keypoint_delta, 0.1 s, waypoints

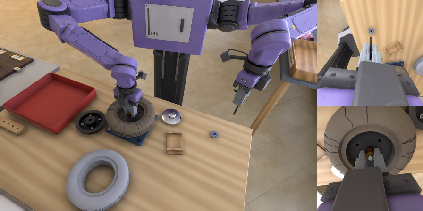R -103 551 474, 0 100 0, -91 0 41, 21. L 271 411 408, 0 100 0, -73 0 -68, 8. Base. Camera 637, 1 73 68, 100 -2 0

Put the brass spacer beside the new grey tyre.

R497475498482499508519499491 L500499500505500505493500494 B500500500
